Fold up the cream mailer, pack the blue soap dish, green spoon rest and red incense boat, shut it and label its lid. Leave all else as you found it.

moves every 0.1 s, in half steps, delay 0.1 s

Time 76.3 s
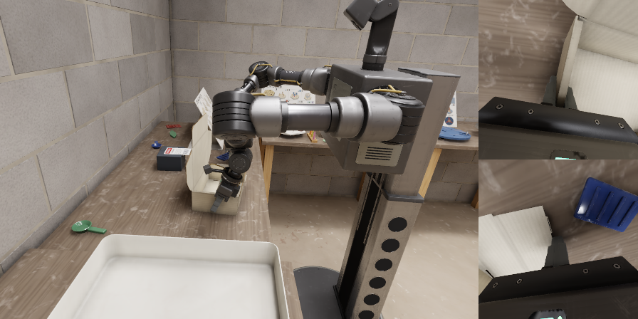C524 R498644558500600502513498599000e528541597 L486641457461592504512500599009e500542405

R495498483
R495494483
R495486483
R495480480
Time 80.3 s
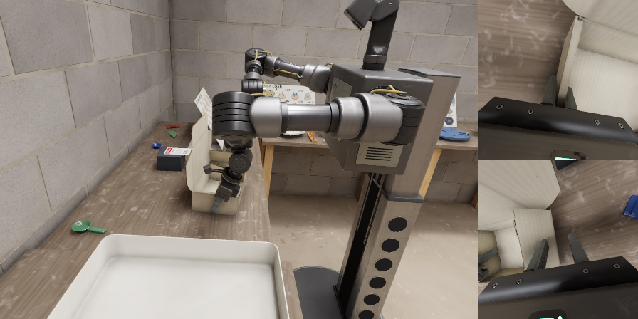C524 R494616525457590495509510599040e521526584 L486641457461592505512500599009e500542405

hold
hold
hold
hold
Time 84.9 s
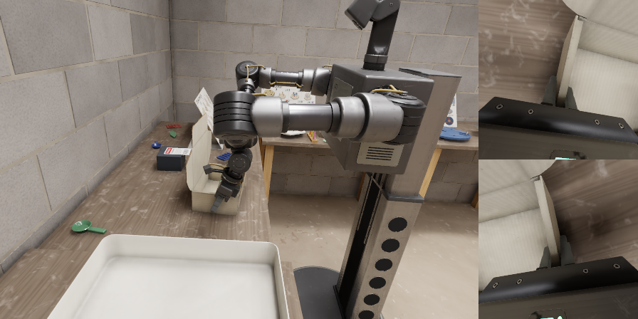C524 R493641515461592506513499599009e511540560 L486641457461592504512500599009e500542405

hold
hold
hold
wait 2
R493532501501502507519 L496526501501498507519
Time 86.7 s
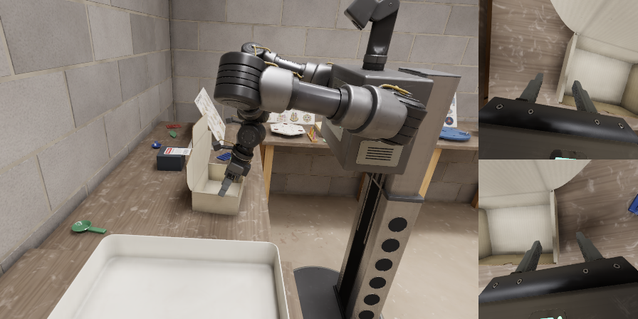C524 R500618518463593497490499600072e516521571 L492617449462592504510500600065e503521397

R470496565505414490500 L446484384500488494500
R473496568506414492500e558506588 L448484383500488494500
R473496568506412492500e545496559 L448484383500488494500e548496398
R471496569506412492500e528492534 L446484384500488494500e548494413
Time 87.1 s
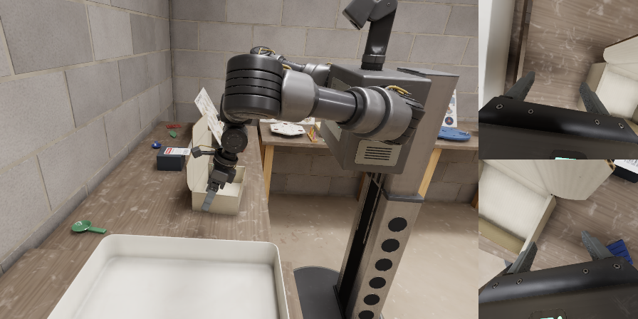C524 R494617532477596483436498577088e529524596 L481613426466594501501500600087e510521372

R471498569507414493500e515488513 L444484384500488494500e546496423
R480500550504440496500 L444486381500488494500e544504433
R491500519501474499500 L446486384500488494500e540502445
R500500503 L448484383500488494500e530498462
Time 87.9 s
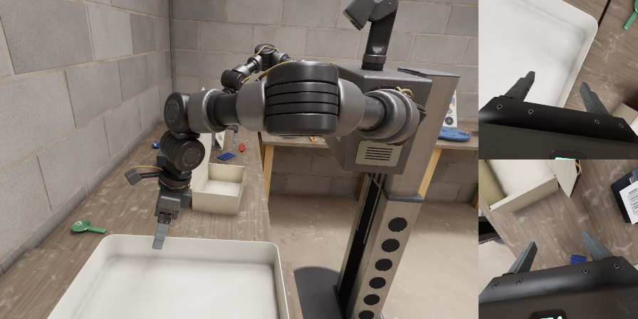C524 R489616545493597478404500530088e533522600 L459607378474597496485500599087e525520349

L446484387499488496500
L464490422497492497500
L483494467499496499500
hold
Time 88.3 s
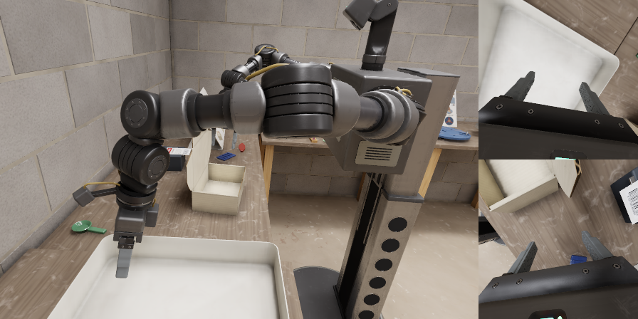C524 R488616545493597478405500530088e533522600 L449604356478597495477500597087e523521351

hold
hold
hold
L500502500
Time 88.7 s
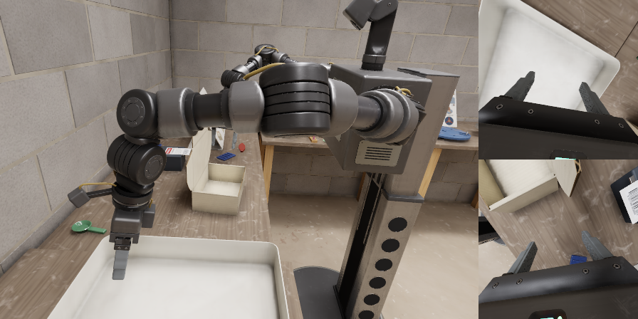C524 R489616545493597478405500530088e533522600 L449603356478598495477500597087e523521351

R503500500 L501502499
L503502497
hold
hold
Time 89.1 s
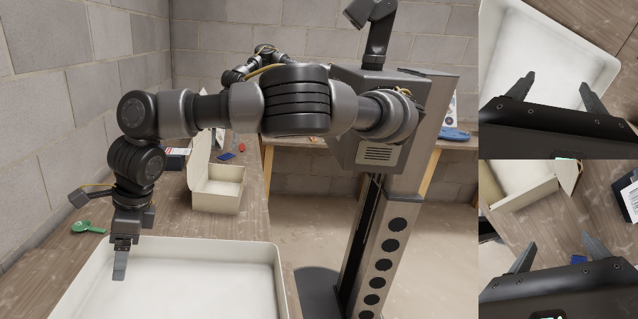C524 R489616545493597478405500530088e533522600 L449604356478597495477500597087e523521351

hold
B501500499
B505500489
B513500473
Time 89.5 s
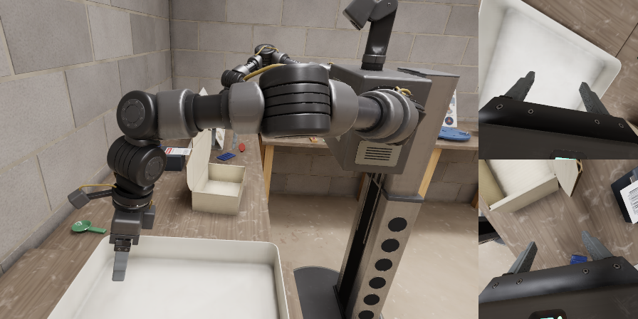C524 R489616546493597478405500530088e533522600 L449604356478597495477500597087e523521351

R498502504501500499500 L497500506 B522499455
B529499442
R497506508 L492502510 B533498434
B534498431
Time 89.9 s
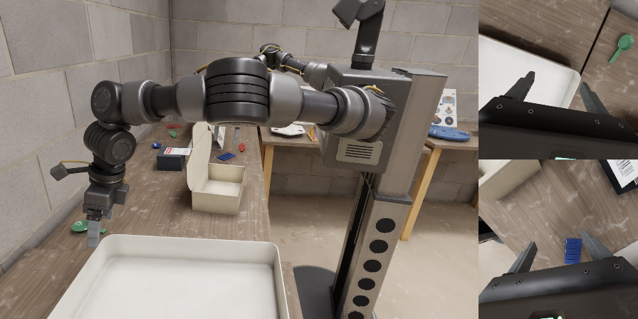C524 R490616564491598480410500543088e540521610 L425604381478597498490500600087e502521363

B532498435
B528498444
B522499457
R502498496 B514499474
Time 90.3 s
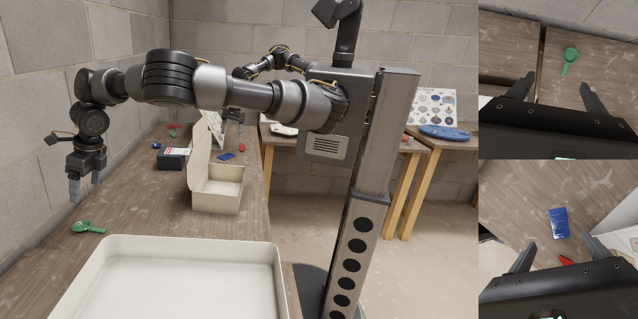C524 R496617588487597482419500558088e554522624 L398604420478598502509500600087e470521390

R500498494 L502500493
R499496493 L505498490
hold
R501498499
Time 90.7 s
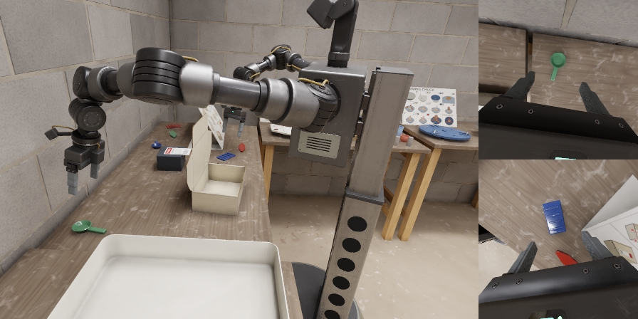C524 R497616591486597482420500561088e557522627 L395604426478598502511500599087e462521397

hold
hold
hold
hold
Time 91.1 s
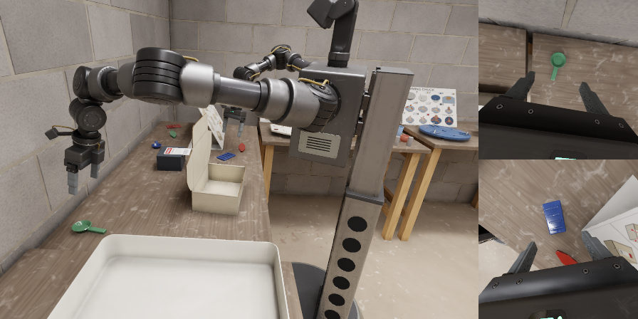C524 R497617591487597482420500561088e557522627 L395604426478598502512500599087e463521396

hold
hold
R488518478 L481546503500504500500
R478534455 L464590502500510500500
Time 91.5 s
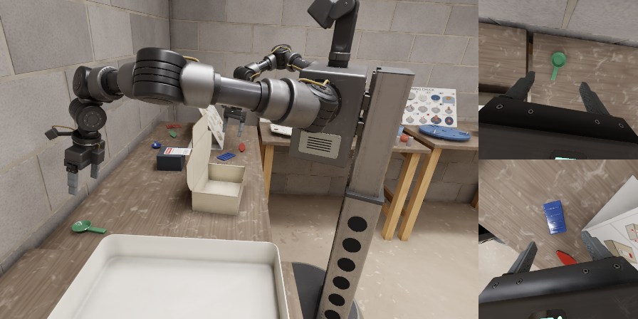C524 R497617591486597482420500561088e557522627 L395604426478597503512500599087e463521396

R473540449 L459604502500510500500
R475530458 L464586502500508500500
R488516478 L481548503
R500504492 L494516503500502503500
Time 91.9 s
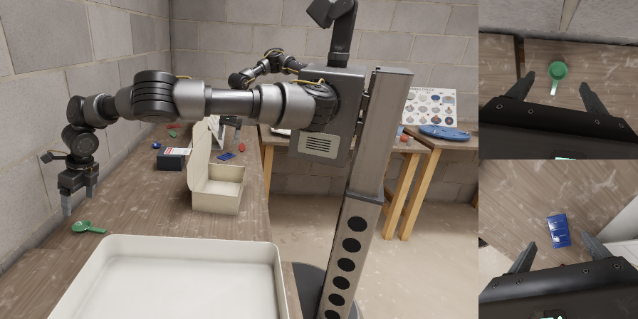C524 R492624581487598482420500560088e548526623 L387623426479598504518500598087e458533405

R503498500
Le500508494
hold
hold
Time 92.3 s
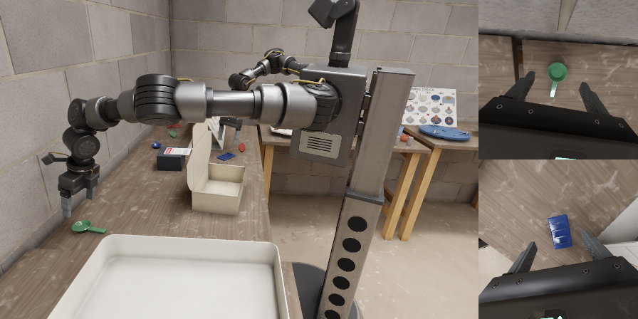C524 R492624581486597482420500561088e548527622 L387624427478597504518500598087e458536406

hold
hold
hold
hold
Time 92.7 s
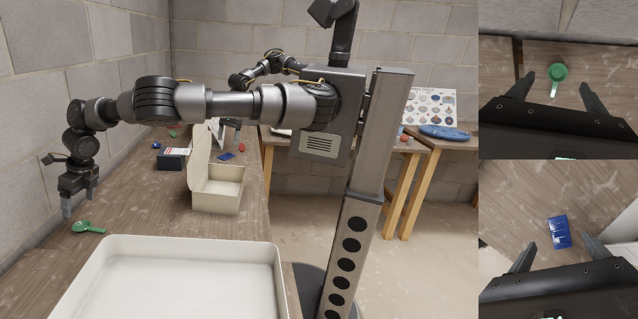C524 R492624581487597482420500561088e548527622 L387624427478597504518500598087e458536406

R500542500 L501542501
R500580503 L503580503500502500500
R501592501 L503592503
R497572503 L500570503
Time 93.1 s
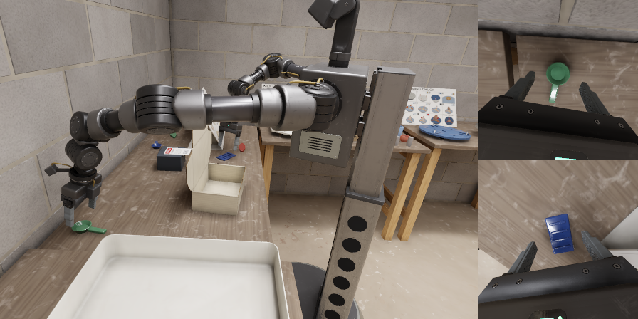C524 R492634581487598482420500561088e546532622 L387634427478597504519500598087e458541407

R500550500 L501548501
R503532500 L501532499
R501516499 L501516499
hold
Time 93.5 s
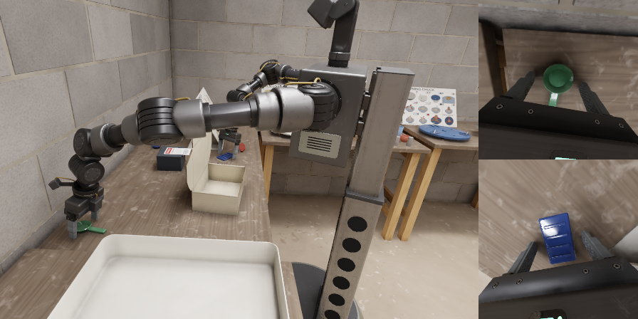C524 R492643581487597482420500560088e544540621 L387644427478597504519500598087e458549410

hold
R503500500500500500460 L500498500500500500460
R503500500500500500460 L500498500500500500460
R500500500500500500460 L500500500500500500460
R500500500500500500460
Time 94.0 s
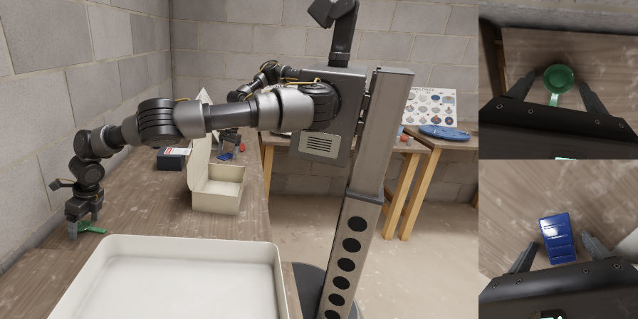C524 R492644581486597482420500560086e544541621 L387644427478597504519500598087e458549410

R500500500500500500467 L500500500500500500468
hold
hold
hold
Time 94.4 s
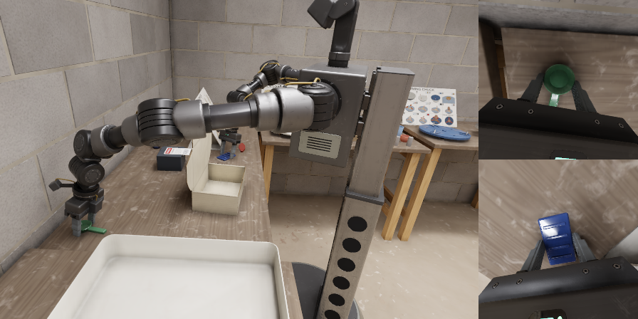C524 R492644581487597482420500560054e544541621 L387644427478597504519500598055e458550410

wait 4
L500496500
R501498501
hold
hold
hold
R499474499e501478501 L504474502
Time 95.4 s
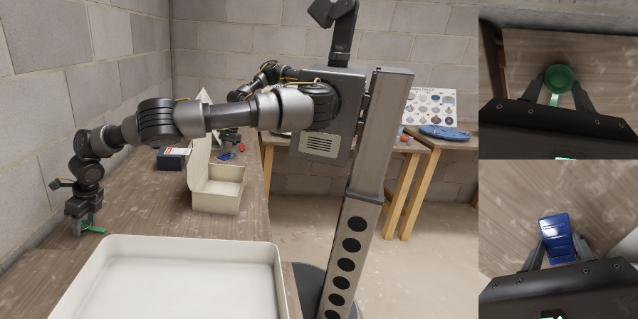C524 R492644582487597482420500561054e545541621 L387643427478597504519500598055e458549410

R500446494500506500500e504458502 L514446504
R505422479500526500500 L535420506500502500500
R510418461500546500500 L560410510501504499500
R511430447500564500500 L583412517501506499500
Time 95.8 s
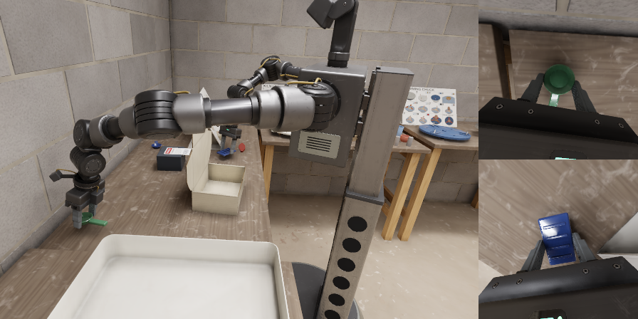C524 R492635580485597483425500566054e546534622 L390635428478597504519501598055e459542404

R512448438500574500500 L595424522501506499500
R512458435500580500500e459470461 L602432524499508499500
R513460437500580500500e450464448 L602434524500508497500e528458448
R514458438500580500500e442460436 L604432525500508497500e528458459
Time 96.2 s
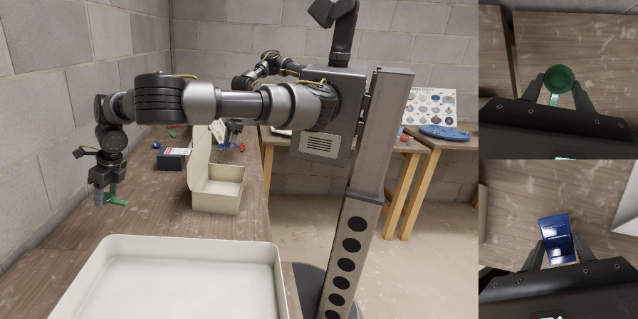C524 R495623568479597492466500594054e542528618 L408618432477597505524500597055e465531388

R516460437500580500500e440460425 L605432524500508497500e524460467
R516460437500580500500e439456415 L604432525499508499500e521462476
R516462443500576500500 L597438523499506499500e519452485
R510474461499550499500 L563460516500504497500e513460496
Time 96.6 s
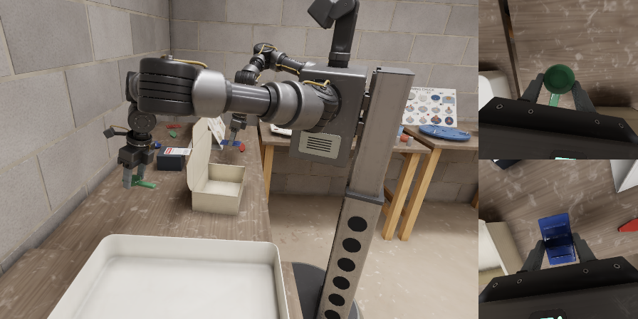C524 R498615555478597505521500598054e530520603 L429604437477597507529500596055e470523380

R505490485499522499500 L527486506
hold
R497502503500500500500
hold
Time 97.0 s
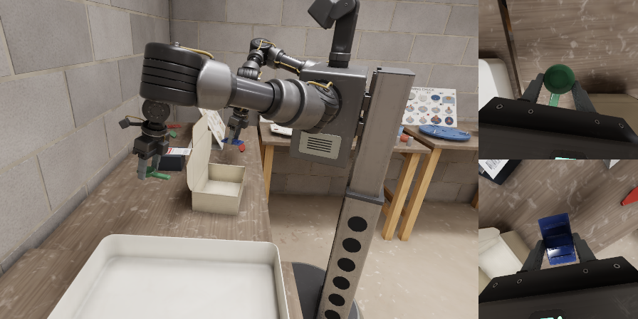C524 R499611551480597509543500590054e526516596 L437599439479597507531500595055e472518379

L501498499
hold
R501498499 L503498500
hold
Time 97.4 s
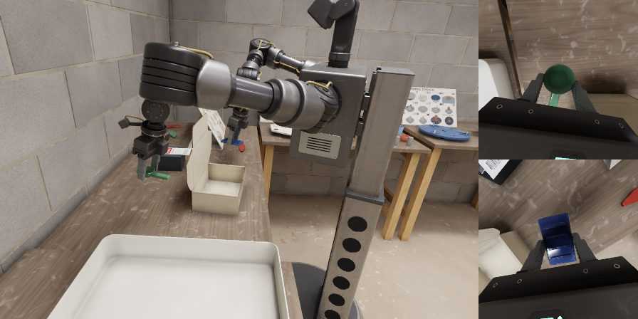C524 R499612550480597510542500591054e526516596 L437599439479597507531500595055e472517379

R501498499
L500498500
hold
hold
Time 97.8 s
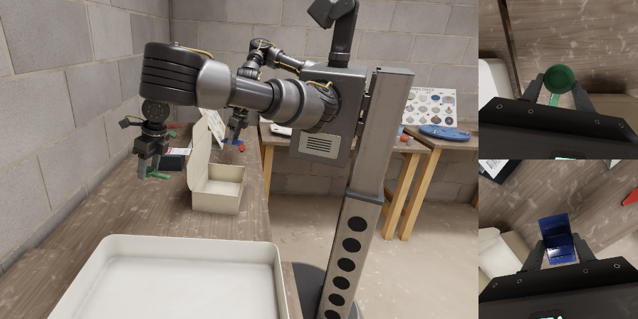C524 R499612550480597509542500591054e526516595 L437599439479597507531500595055e472517379

B498500504
B490500517
B480499534
R505496493 L508498490 B470499547
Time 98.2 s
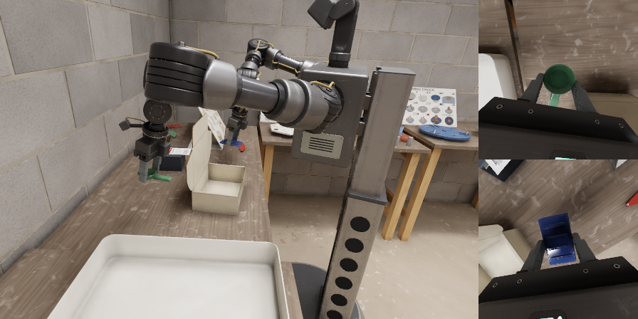C524 R498612546480598508538500593054e524516593 L441599432479598505527501596055e476517376

B465499551
R506496497 B462499556
L501496504 B463499557
B468499551
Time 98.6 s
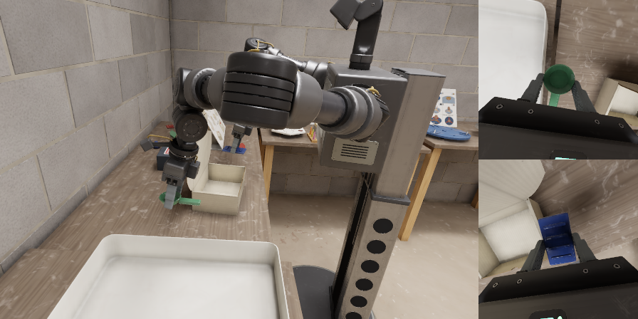C524 R503611522478597505521500598054e519516575 L467599400478597503509500600055e509518352

B475500540
B485500524
L496502504
R494502508 L492500510
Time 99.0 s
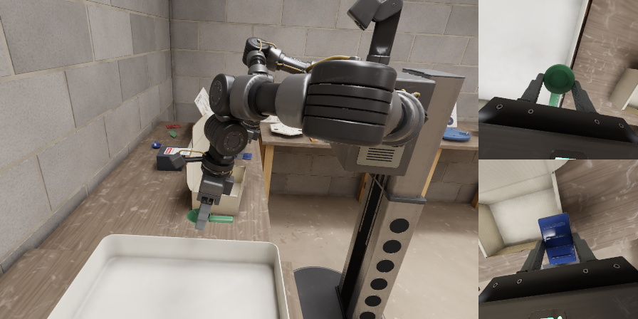C524 R508611510477597503511500599054e518516562 L485599384477597501499499600055e536518339

hold
hold
hold
hold
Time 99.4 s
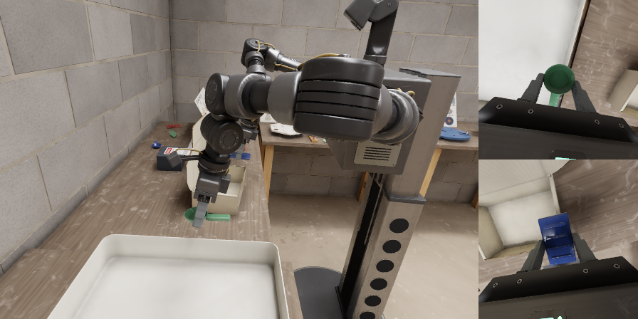C524 R507612511478598502512500599054e518516563 L483599386478597500500500600055e535517340

L500500500
hold
hold
hold
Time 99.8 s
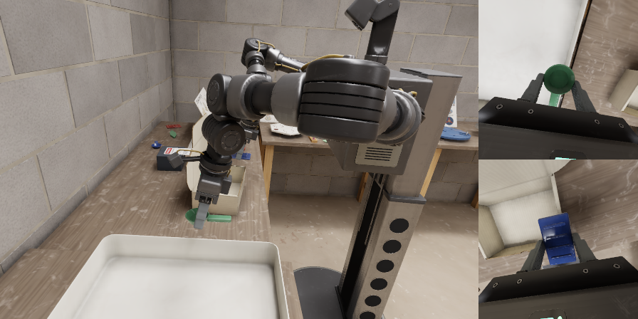C524 R507612511478597502511500599054e518516562 L483599385478597500499500600055e536517339

R469512472 L509500525500502500500
R437530449500502500500 L516502553500506500500
R433558447 L518504573500508500500
R450578462499502501500 L517504576500508500500
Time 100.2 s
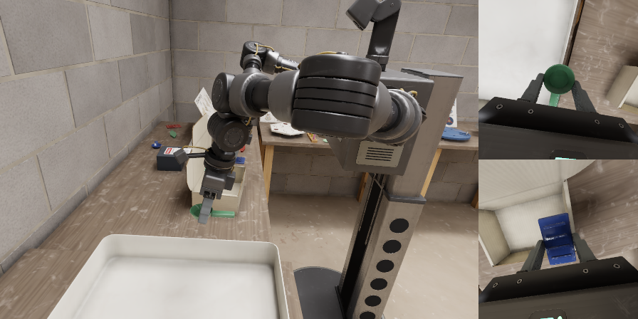C524 R499616504478598503512500599054e516519557 L486599392477597500502500600055e533517342

R475592482500502503500 L520502579500508500500
R495594494e490570480 L523500579500508500500e459482553
R501580501 L523502579500508500500e460482555
R500562500 L522502578500508500500e460484557
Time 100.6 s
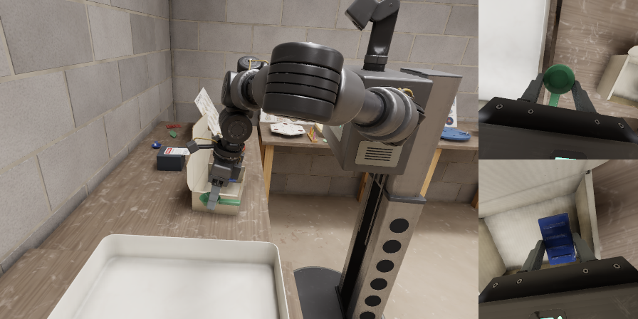C524 R494634501478597503513500599054e513533550 L489600408477597501507500600055e525514351

R500542500 L520504573501508499500e463490558
R503530500500500500510 L519502566501508499500
R503516500500500500509 L513502542
L506500516500502500500
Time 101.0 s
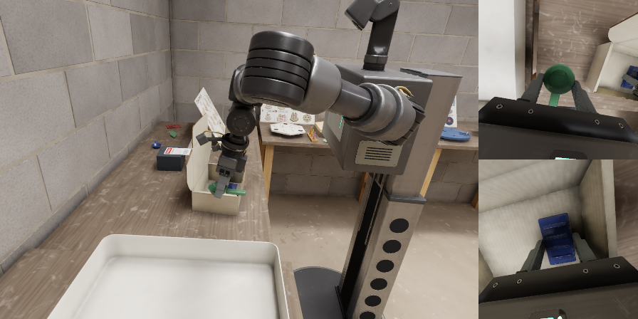C524 R494643501478597503513500599062e513541549 L493601422478597503513500599055e517512363

hold
hold
hold
hold
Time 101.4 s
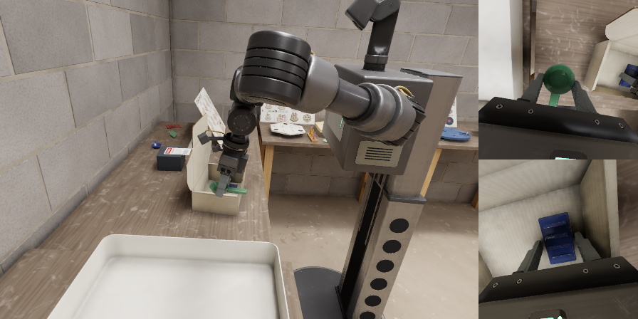C524 R494643500478597503513500599063e513541549 L494601423478597503513500599055e516512365

hold
L500498500
R499500501
L497500500
hold
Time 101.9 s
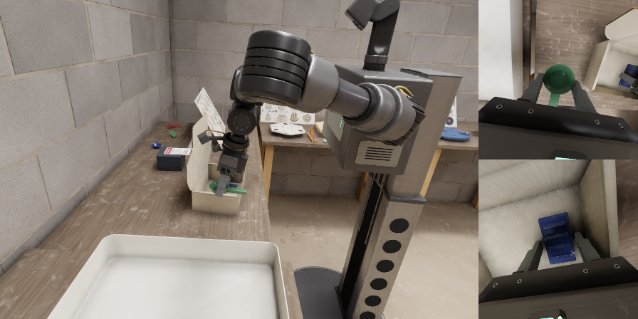C524 R494643501478597503513500599063e513541549 L494601423478597503513500599055e516512365

hold
hold
R500446500 L500510548
R503394500 L499522598
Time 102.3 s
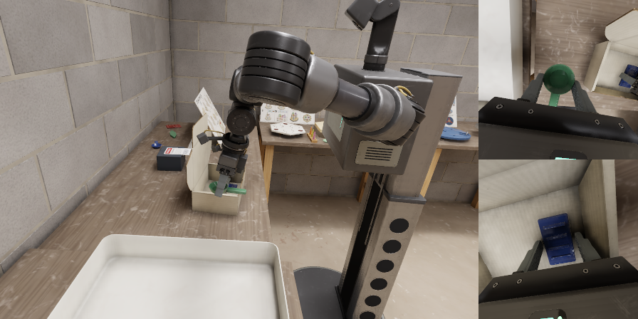C524 R494643501478597503513500599063e513541549 L493601423478597503513500599055e516512365

R517368498 L498528626
R538380506500502500511e514402512 L501528629e457510631
R545408538500514500500e520416531 L502528625
R543442577501530499500e526426552 L501526618
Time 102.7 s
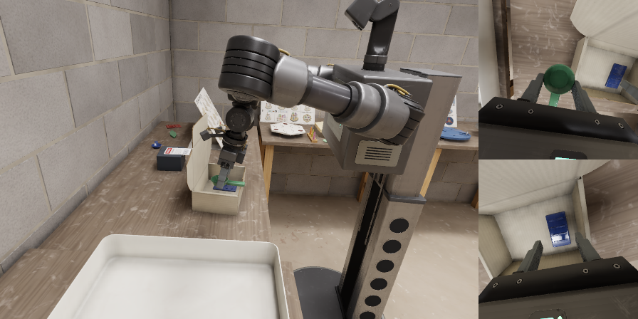C524 R498620501477597503514500599063e514524552 L493606445478598502513500599055e506514388

R530478611501542499500e526456576 L499524606
R518502630499548499500e529484595 L498518588
R511512638499550499500 L499512552
R510512639501552499500 L499504520
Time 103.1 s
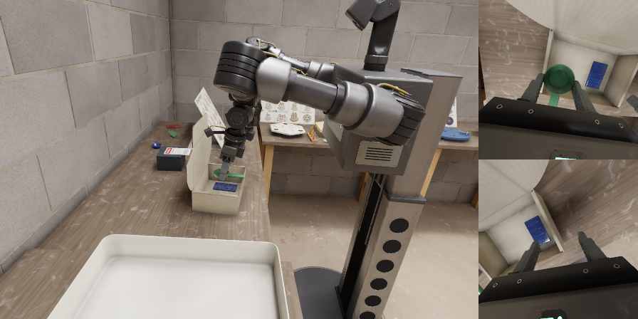C524 R504614520479597508539500592074e520515566 L493611467478597503513500599055e503517411

R512512635501552499500
R512512632501550499500e550510597
R512512635500550500500e558510594
R510512636501550501500e562512590
